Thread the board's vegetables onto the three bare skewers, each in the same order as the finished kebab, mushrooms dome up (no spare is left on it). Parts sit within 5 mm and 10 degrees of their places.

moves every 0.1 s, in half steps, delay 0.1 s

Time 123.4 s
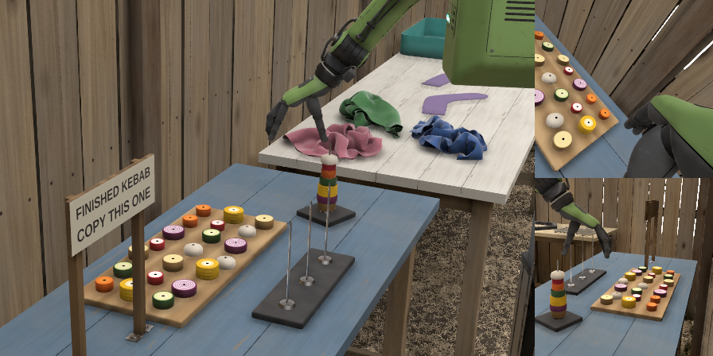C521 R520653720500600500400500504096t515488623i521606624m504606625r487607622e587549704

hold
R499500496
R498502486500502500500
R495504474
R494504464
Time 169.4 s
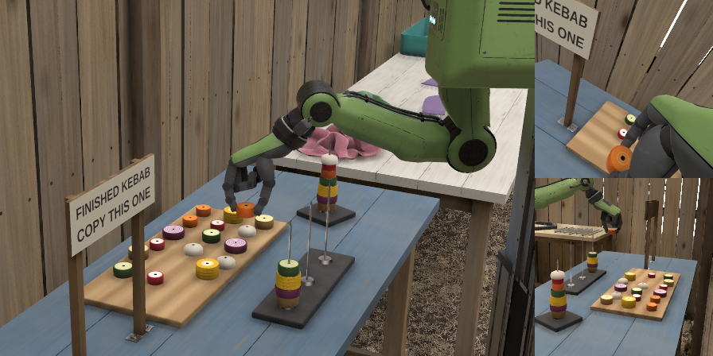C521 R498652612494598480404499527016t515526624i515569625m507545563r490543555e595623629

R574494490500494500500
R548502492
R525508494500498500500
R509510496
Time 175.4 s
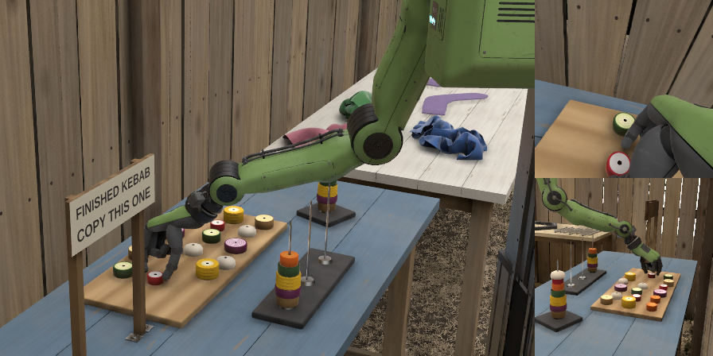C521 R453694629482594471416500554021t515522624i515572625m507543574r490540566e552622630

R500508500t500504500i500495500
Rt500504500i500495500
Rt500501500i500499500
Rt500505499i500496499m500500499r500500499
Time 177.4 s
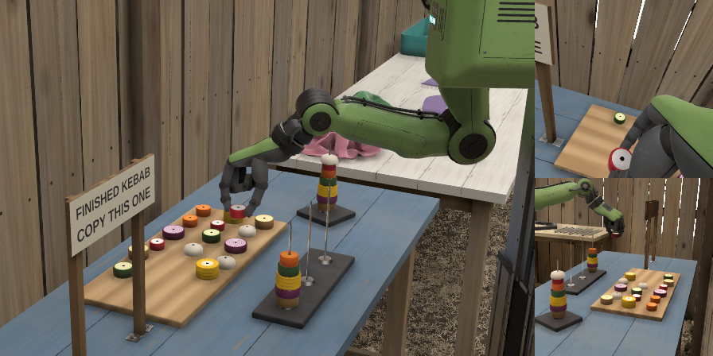C521 R494654617484594471411499546015t515527624i515568625m507544563r490542556e594622636

R587472470499490498500
R577484473500490500500
R562498479500492500500
R537510485500494500500
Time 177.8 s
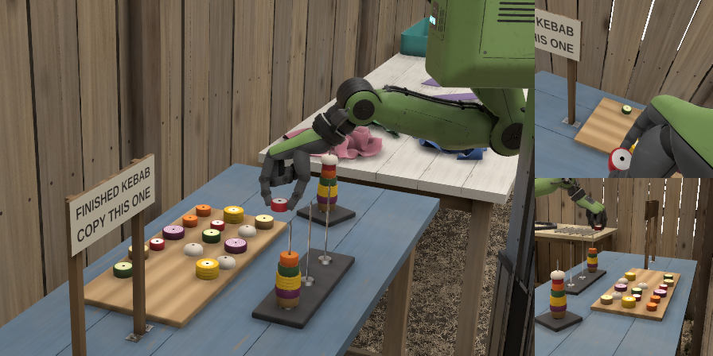C521 R512649612487594469408500539015t515527624i515568625m507544563r490542556e611617634

R516516491
R505512496
hold
R500502500
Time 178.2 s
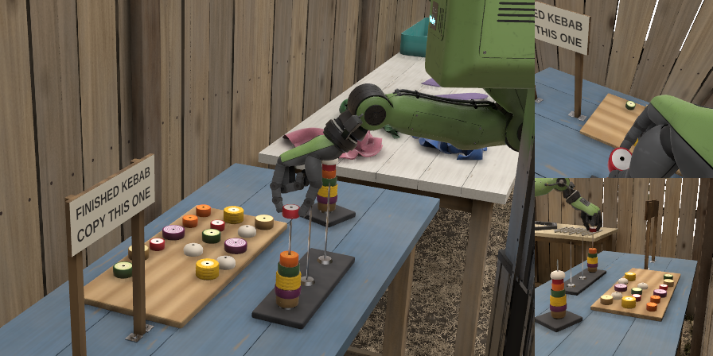C521 R516651610487594469407500537015t515527624i515568625m507544563r490542556e617614631

hold
hold
R499504498
R500508497
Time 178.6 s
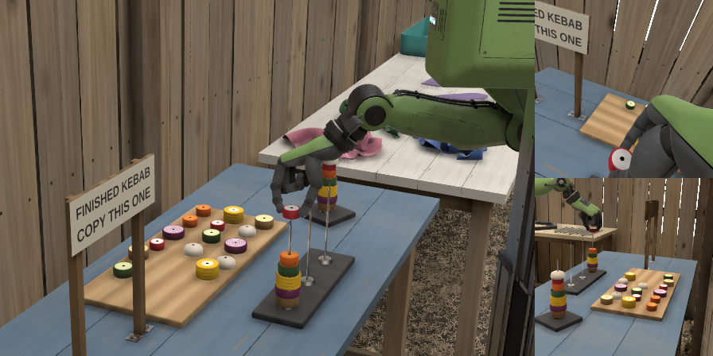C521 R516652610487594469407500537015t515527624i515568625m507544563r490542556e617614631

R500510497500500500500
R502510499
R500514500
R500522500
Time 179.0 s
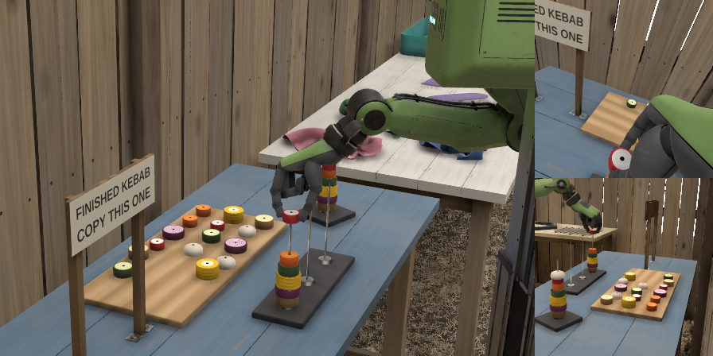C521 R516654610487594468407500537015t515527624i515568625m507544563r490542556e617614631

R500538500500500500500
R500550500
R500554500
R500550500t499506499i501493499m500501500
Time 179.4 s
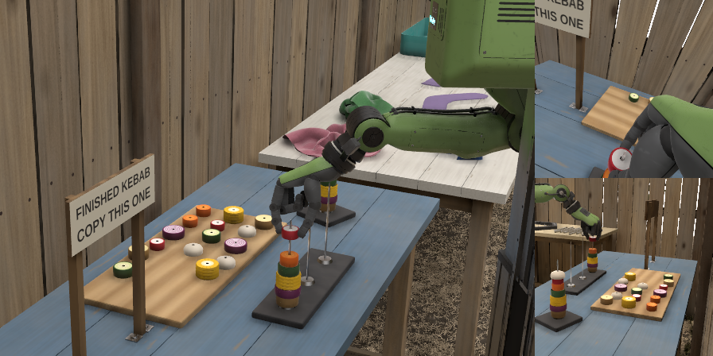C521 R516663610488594468407500537015t515527624i515568625m507544563r490542556e618614629

R500536500t500502500i501498500m500501500
R500520500t500499500i500501500m500499500
R500508500t501498500i500502500m500499500
Rt501497500i500503500
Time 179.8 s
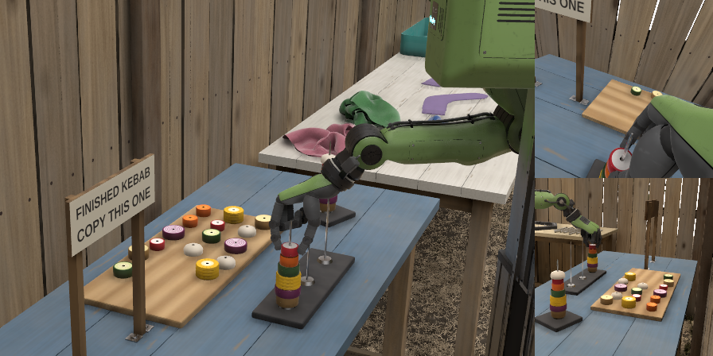C521 R516670610488594468407500536017t515525625i515569626m507544563r490542556e617615628

Rt500496500i500504500
Rt500496500m500499505r500499504
Rm500500506r500498506
R500492500t500495500i500505500m500501507r500498507
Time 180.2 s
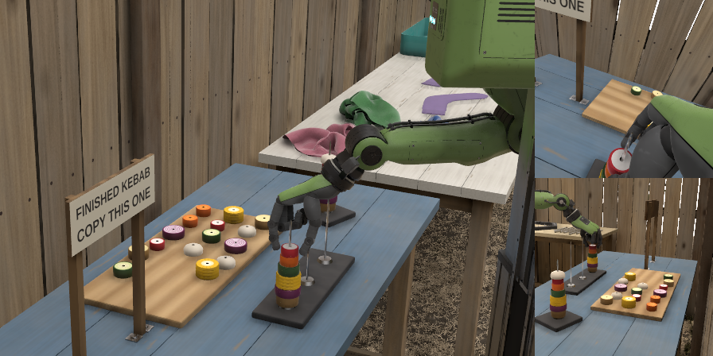C521 R516670610488594468407500537022t515521625i515573626m507543566r490542558e617615628

R500478500m499500506r500499505
R498454501m499500505r500500504
R498424501t500498500
R493414510500504500500
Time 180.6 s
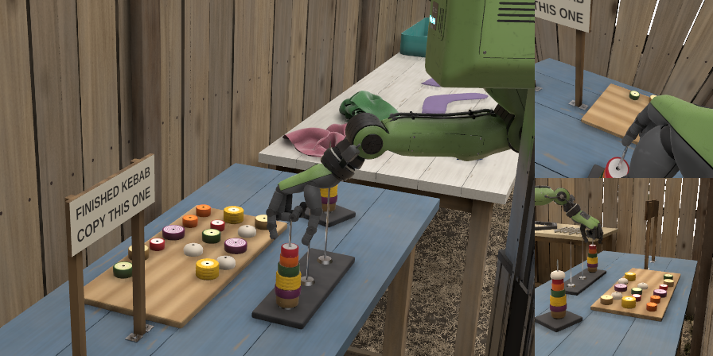C521 R515662610487594468407500537029t515517625i515578626m506544573r490540565e617615629

R482426526500508500500
R466458545500514500500
R449496565500518500500
R441530576500522500500
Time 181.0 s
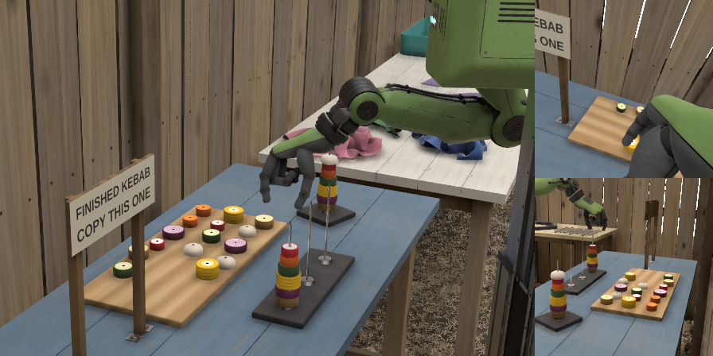C521 R510649617485594469410500544030t515516625i515578626m506544574r490540566e612615640

R441550578500522500500
R446560575500520500500
R448566571500518500500
R448572568500516500500
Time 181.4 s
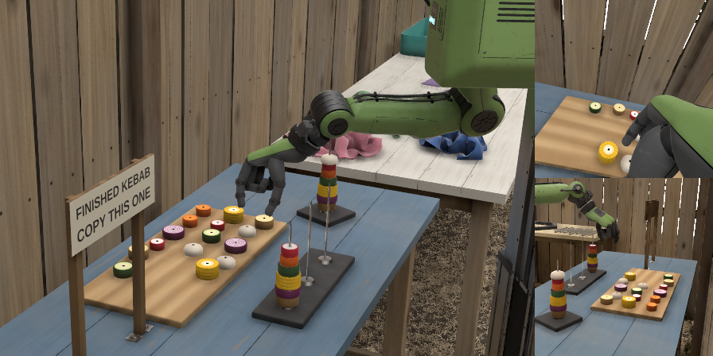C521 R498661633480594472418500557030t515516625i515578626m506544574r490540566e601614653

R451576566500514500500
R457576559500510500500
R466572548500508500500
R476560535
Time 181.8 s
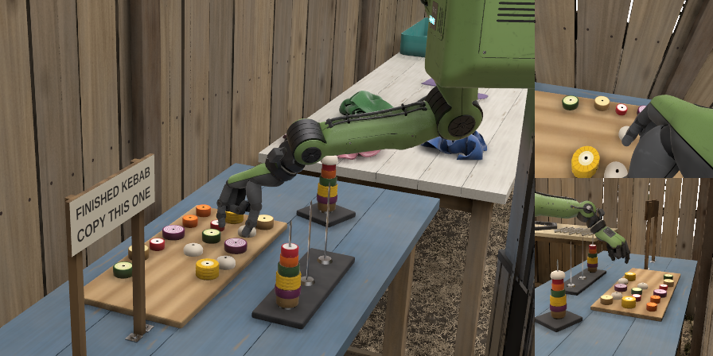C521 R488678646478594474424500565030t515516625i515578626m506544574r490540566e591617654

R487542519
R496524508
hold
hold
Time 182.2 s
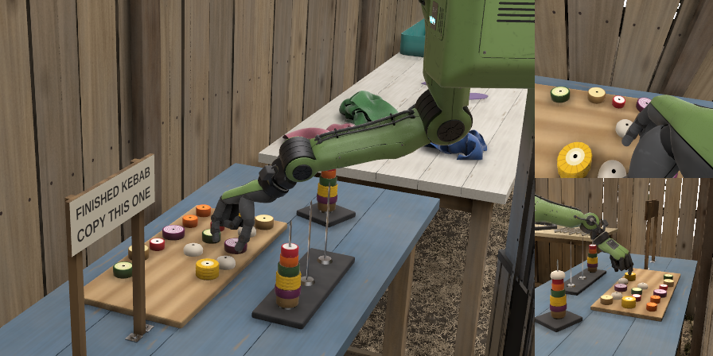C521 R486686650478594474425500566030t515516625i515578626m506544574r490540566e586618652

hold
hold
R497512500500498500500
R496526498500496500500
R496536495500496500500
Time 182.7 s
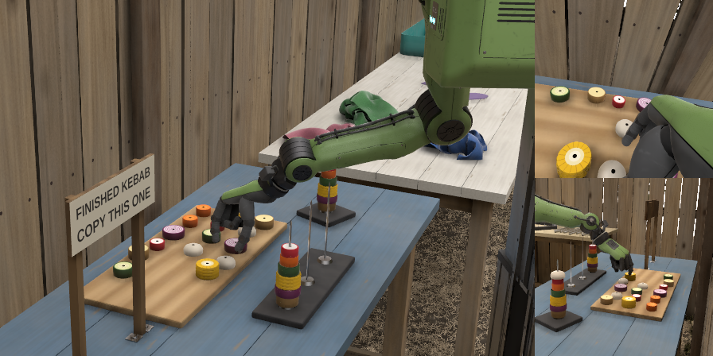C521 R486687650478594474424500565030t515516625i515578626m506544574r490540566e586619651

R498538497500496500500t500505500i500495500
R499530498t500506500i500494500
R500518500t500506500i500494500
Rt500505500i500494500
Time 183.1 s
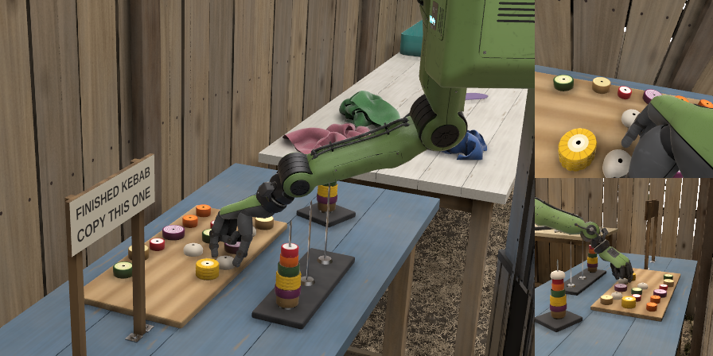C521 R485695649478594474423500564025t515520625i515574626m506544574r490540566e583620648

Rt500505500i500494500
Rt500503499i500496499
Rt500507498i501492498m500500498r500500498
R500498500t500508498i501491498m500500497r500500497
R500484500t500510498i501491498
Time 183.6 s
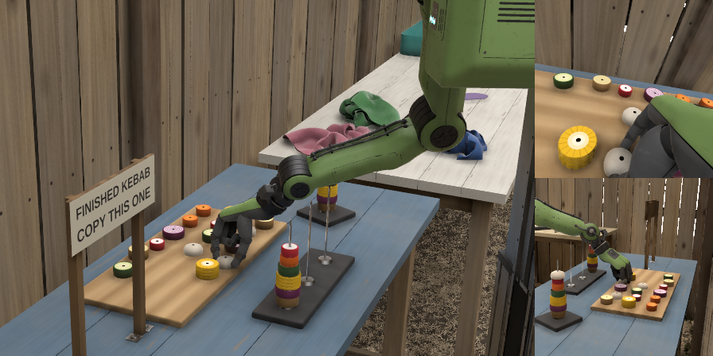C521 R485696649478594473423500563020t515522624i515571626m506544573r490540566e583621648

R500464497500502500500m500500497r500500497
R509436488m500500497r500500497
R518414477500498500500m500500497
R529408461502494499500t501509498m500500497r500500497
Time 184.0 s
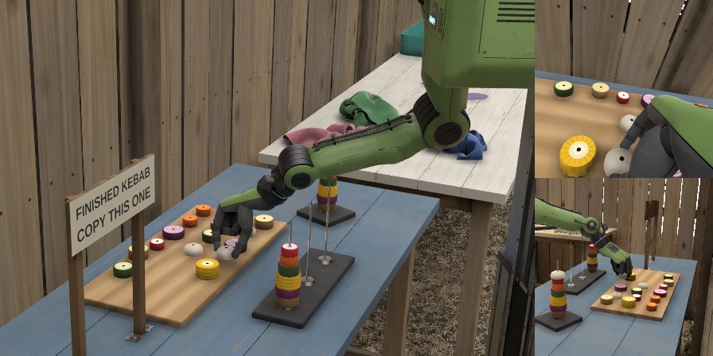C521 R486688648478594474423500564019t515523624i516570625m506544569r490541561e586619650

R538410447500490500500
R545416440500488500500m501500497r500501497
R549424434500484500500
R552430429500482500500m500500497r500501498
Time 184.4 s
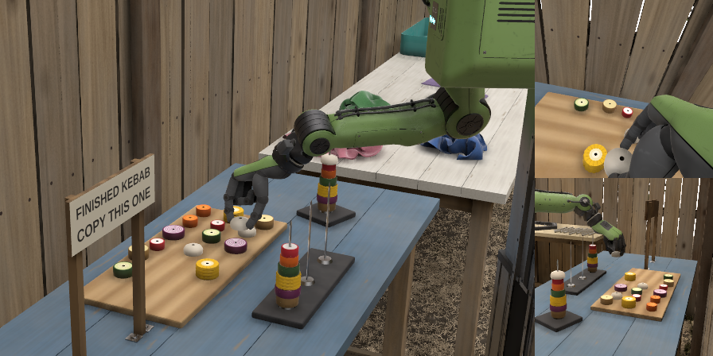C521 R494668638480594473420499559019t515523624i515570625m506544566r490541558e596615654

R555436427500482500500
R559444422499480498500
R561452420499480498500m500501499r500501499
R554468428497482500500
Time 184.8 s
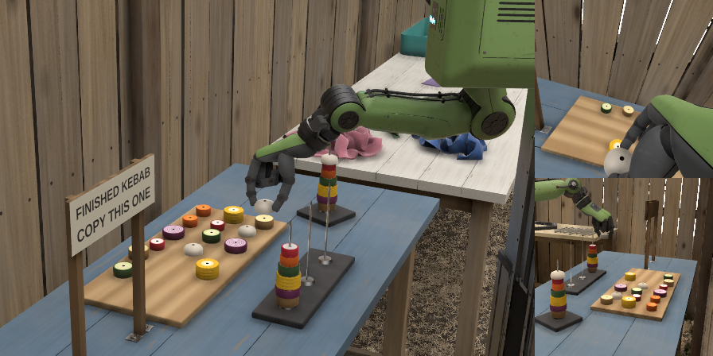C521 R505654623484594471412499548018t515524624i515570625m506544563r490542556e606615648

R545486440497484500500
R528504460
R513516481500496500500
R504514492500498500500
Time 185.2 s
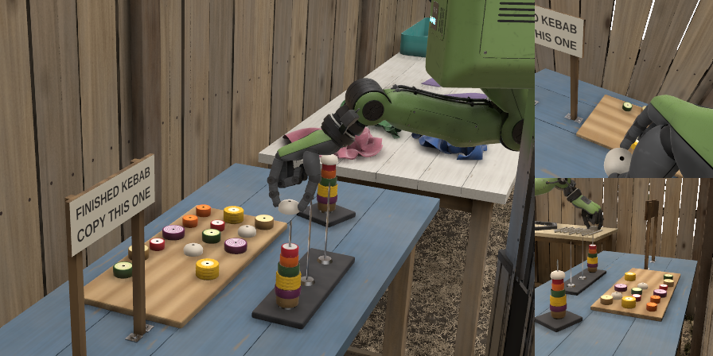C521 R515650611487594469408500538019t515524624i515570625m506545563r490543556e616615633

hold
hold
hold
hold
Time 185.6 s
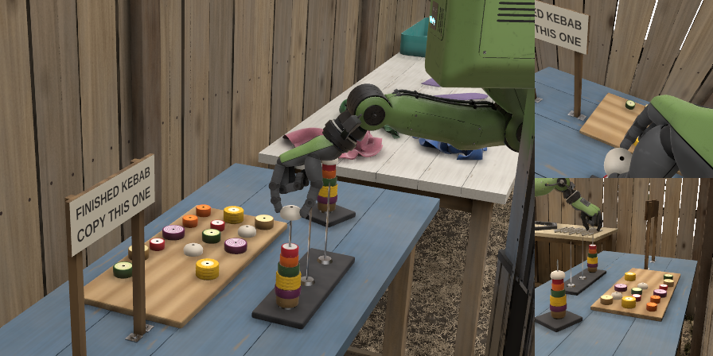C521 R515651610488594468407500537019t515524624i515570625m506545563r490543556e617615631

R500504500
R500508500
R502510499
R500512497500500500500
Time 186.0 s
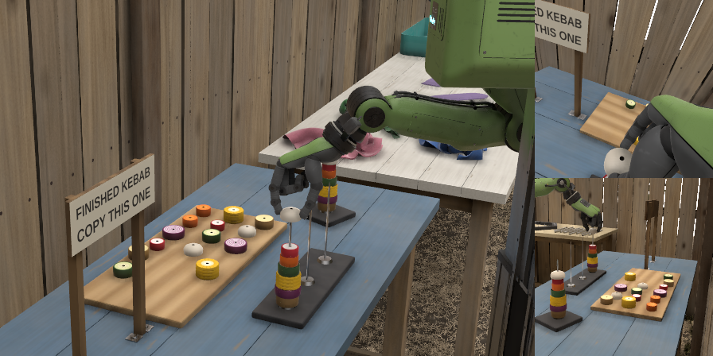C521 R515653610488594468407500537019t515524624i515570625m506545563r490543556e617615631

R499520498
R500528500
R500542500500498500500
R500552500t501506499i500494499
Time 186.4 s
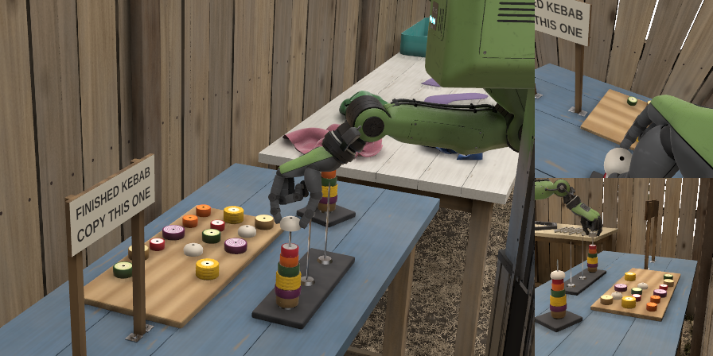C521 R515658610488594468407500537019t515524624i515570625m506545563r490543556e617614630

R500542500t500502500i500498500
R501524502t500499500i500501500
R500510500t500498500i501502500
Rt500497500i501503500
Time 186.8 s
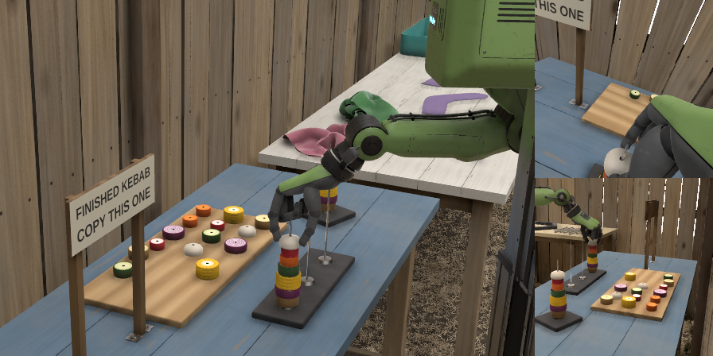C521 R516665610488594468407500536021t515522624i515571626m506545563r490543556e617615629

R498500501t500496500i500504500
Rt500495500i500505500m500499505r500498504
Rm500499506r500497506
R500498500m500500506r500498508
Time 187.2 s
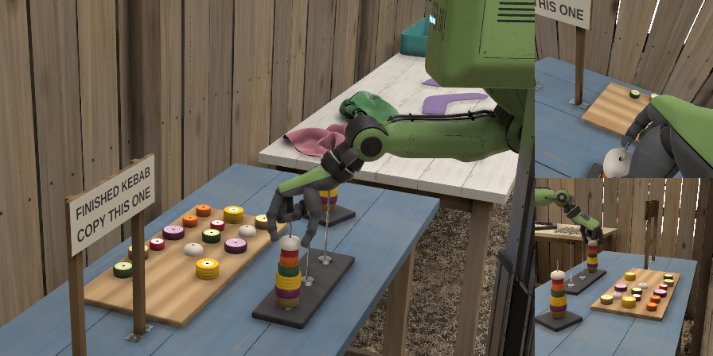C521 R515666610488594468407500536028t515517624i516576626m506544565r490541558e617615629

R500484500t500498500i499502500m500500506
R500468500m500500505r500500504
R495442504500502500500m500500504
R484420509500504500500m500500502
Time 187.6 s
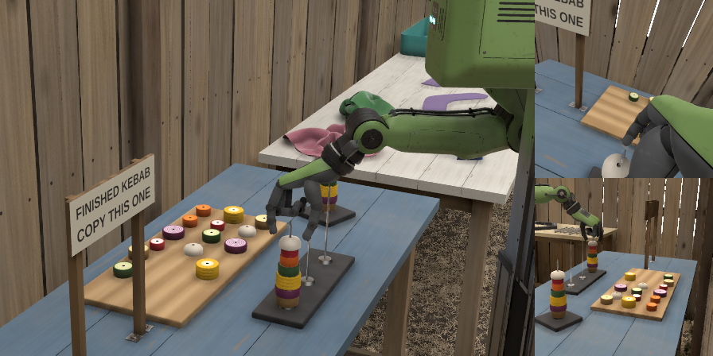C521 R515661610488594468407500537031t515515624i515579626m506544573r490540565e617615630

R459422522502508499500
R436438538503514500500
R418460548504518499500
R409480552504520499500
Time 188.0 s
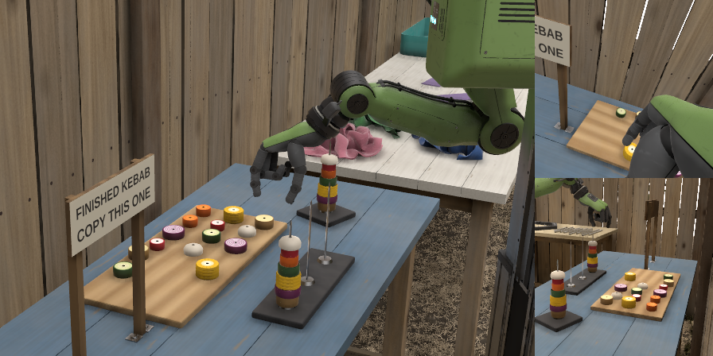C521 R505645616485594471410499544031t515515624i515579626m506544574r490540566e607618638

R406496554506520498500
R407506556506520498500
R410514556506518498500
R410522556506514498500
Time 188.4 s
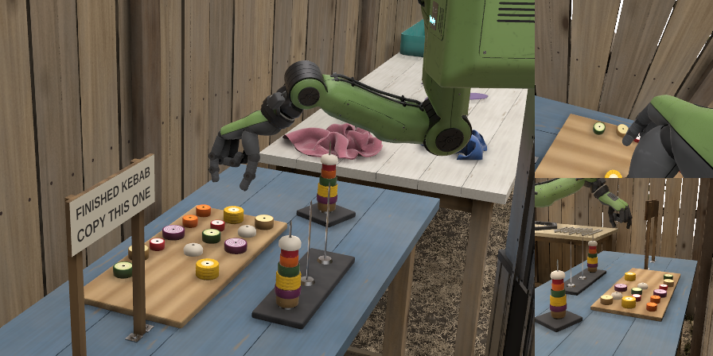C521 R485646628483596477418499557031t515515624i515579626m506544574r490540566e585621645

R410528556506512498500
R413534554505510496500
R415542553505508496500
R419548552503506498500
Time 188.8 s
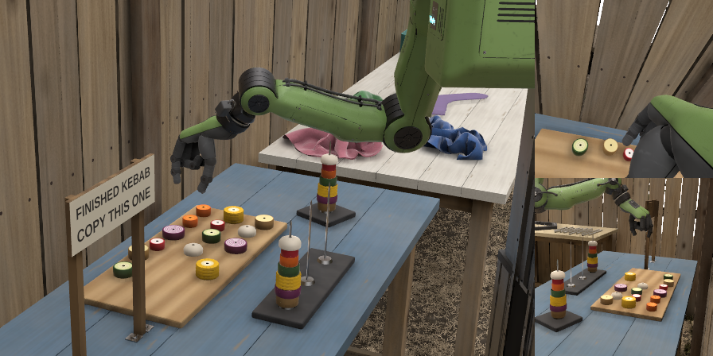C521 R466653639484597482423499564031t515515624i515579626m506544574r490540566e567621646

R422556550503504498500
R426564547
R435574543502500499500
R446582538502498499500
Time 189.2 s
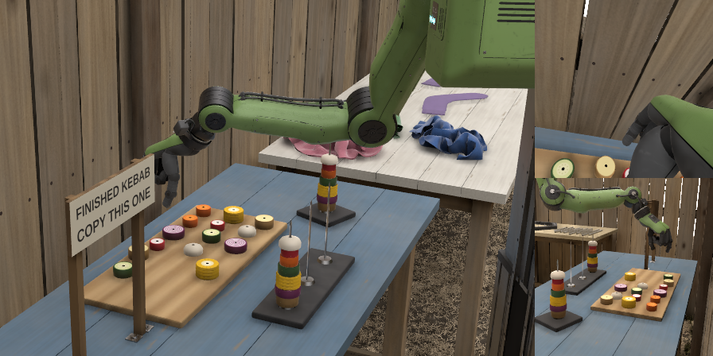C521 R449666650485598484425500566031t515515624i515579626m506544574r490540566e551618644

R460582527502496499500
R476576518500494500500
R490558510501494502500
R498536504
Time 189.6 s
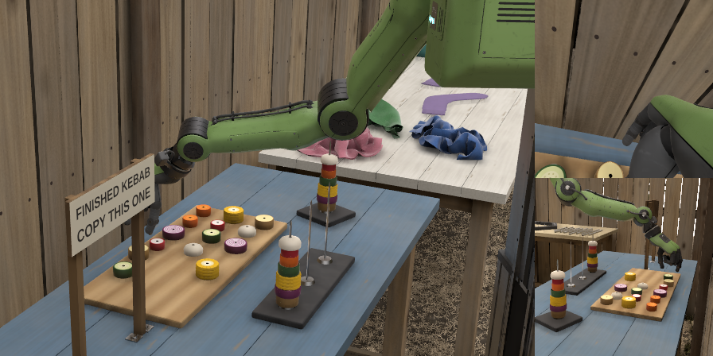C521 R441683655487598484423500564031t515515624i515579626m506544574r490540566e538614640

R501516502
hold
hold
R500514500500498500500
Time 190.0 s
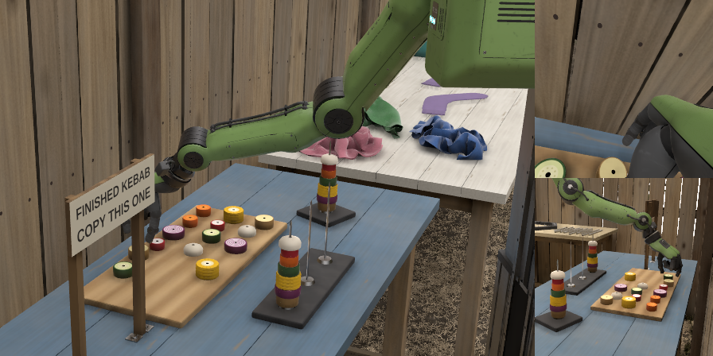C521 R441686655487598484422500563031t515515624i515579626m506544574r490540566e535613639

R500528500
R500538500500496500500
R501540502t500504500i500496500
R500528500500498500500t500505500i500495500
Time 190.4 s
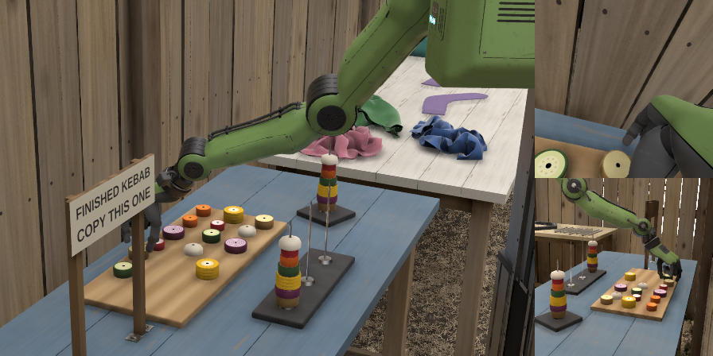C521 R441692655487598484421500561031t515515624i515579626m506544574r490540566e532612638

R502516499t500505500i500494500
Rt500504500i500494500
Rt500504500i500499500
Rt500502499i500497499
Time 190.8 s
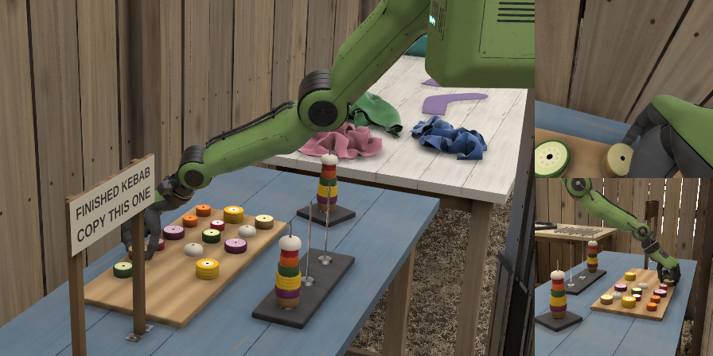C521 R441695655487598483420500561024t515520624i515573626m506544574r490540566e528610637

Rt500506499i501492499m500500498r500501498
R498498501t500507499i501490498m500500497r500500497
R498486501t500508499m500500497r500500497
R502470499500502500500t501510499m500500497r500500497
R519460496i501492499m500500497r500500497
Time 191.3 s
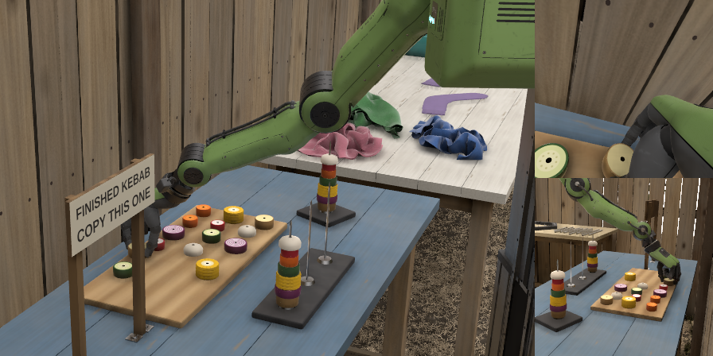C521 R441693655487598484421500561023t515520624i515571625m506544571r490540562e529610637

R534452492500504500500m500500497r500500497
R550448488
R566444481t500508498i501490498m500500497r500501497
R579444476503498500500
